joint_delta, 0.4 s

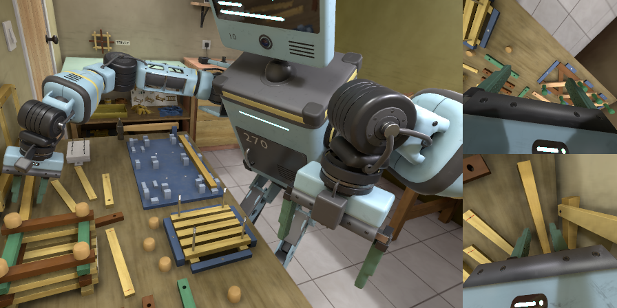R joints 134 36 -112 71 -92 69 -31, 691 -310 46, 28 -12 -95, 88 -36 31, 38. L joints 144 57 -90 100 105 -105 45, 500 329 209, 0 0 -100, 0 100 0, 110. Torso joints 320. Base. Camera 832 399 505, -71 -54 -45, -64 76 11

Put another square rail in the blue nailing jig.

R476500498484491477491500 B500500500
